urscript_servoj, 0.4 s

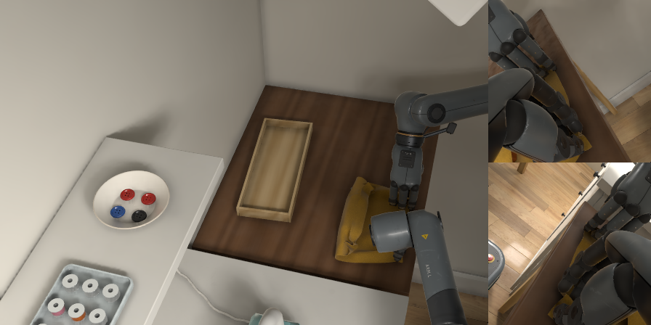R joints -11 44 -22 127 66 -74 -58, 344 -166 17, -1 0 -100, -2 100 0, 12, tips 17 31 124, 25 60 125, 6 58 125, -14 58 121. L joints 19 43 -62 124 48 -56 -21, 341 -10 17, 0 0 -100, -2 100 0, 4, tips 16 -36 124, 24 -56 125, 6 -57 125, -13 -56 121. Torso joints 711. Base. Camera 289 951 1275, 27 -65 -71, -95 -31 -8
servoj([-0.1856, 0.7668, -0.3792, 2.2086, 1.1553, -1.2987, -1.0171]) # right
rq_move(224) # right
set_thumb([0.017, 0.031, 0.124]) # right
set_index([0.025, 0.060, 0.125]) # right
set_middle([0.006, 0.058, 0.125]) # right
set_ring([-0.014, 0.058, 0.121]) # right
servoj([0.3234, 0.7503, -1.0790, 2.1591, 0.8436, -0.9720, -0.3707]) # left
rq_move(245) # left
set_thumb([0.016, -0.036, 0.124]) # left
set_index([0.024, -0.056, 0.125]) # left
set_middle([0.006, -0.057, 0.125]) # left
set_ring([-0.013, -0.056, 0.121]) # left
set_torso([0.711])
set_base([0.000, 0.000, 0.0000])

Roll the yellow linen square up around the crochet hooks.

servoj([-0.1823, 0.7628, -0.3854, 2.2054, 1.1516, -1.2966, -1.0153]) # right
rq_move(255) # right
set_thumb([0.017, 0.038, 0.124]) # right
set_index([0.024, 0.052, 0.125]) # right
set_middle([0.006, 0.050, 0.125]) # right
set_ring([-0.013, 0.050, 0.121]) # right
servoj([0.3246, 0.7437, -1.0814, 2.1533, 0.8414, -0.9700, -0.3703]) # left
rq_move(255) # left
set_thumb([0.017, -0.046, 0.123]) # left
set_index([0.023, -0.048, 0.123]) # left
set_middle([0.006, -0.049, 0.125]) # left
set_ring([-0.012, -0.048, 0.120]) # left
set_base([0.000, 0.000, 0.0003])
